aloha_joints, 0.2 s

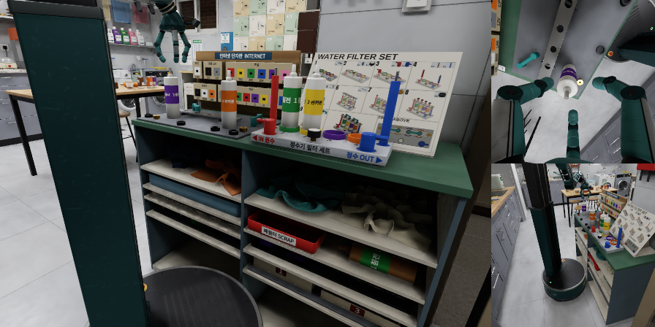R joints -90 30 77 -35 -87 -122, 145 494 995, 0 0 -100, -89 -45 0, 71, tips 0 -44 152, 38 22 153, -38 22 152. Torso joints 824. Base. Camera -57 -603 983, 39 85 -35, 91 -41 2
[-1.566, 0.528, 1.348, -0.609, -1.527, -2.126, 0.48, 0.000, -0.044, 0.152, 0.038, 0.022, 0.153, -0.038, 0.022, 0.152, 0.824, 0.000, 0.000, 0.000]

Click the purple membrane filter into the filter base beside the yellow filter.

[-1.593, 0.593, 1.202, -0.620, -1.468, -2.050, 0.48, 0.000, -0.044, 0.152, 0.038, 0.022, 0.153, -0.038, 0.022, 0.153, 0.824, 0.000, 0.000, 0.000]
